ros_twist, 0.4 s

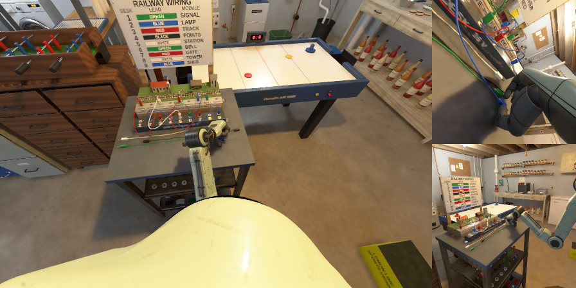R 600 83 7, 17 -40 -90, 98 3 17, 8, tips 22 37 129, 24 76 131, 8 52 89, -13 49 80. Base. Camera 102 15 668, 57 12 -81, 20 -98 0

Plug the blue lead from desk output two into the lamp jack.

twist: {linear: {x: -0.075, y: -0.002, z: 0.001}, angular: {x: 0.00, y: 0.00, z: 0.00}}
gripper: {position: 0.009}
thumb: {thumb_x: 0.000, thumb_y: 0.000, thumb_z: 0.000}
index: {index_x: 0.000, index_y: 0.000, index_z: 0.000}
middle: {middle_x: 0.000, middle_y: 0.000, middle_z: 0.000}
ring: {ring_x: 0.000, ring_y: 0.000, ring_z: 0.000}
cmd_vel: {linear: {x: 0.000, y: 0.000}, angular: {z: 0.000}}
